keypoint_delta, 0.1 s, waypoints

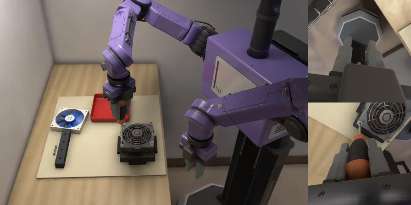R -94 721 816, 0 100 0, 71 0 71, 30. L 134 766 619, 0 100 0, -68 0 74, 27. Camera 948, 1 64 77, 100 -2 0

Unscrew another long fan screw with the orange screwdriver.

R499502501545500492462501503 L500500499501500501501500501
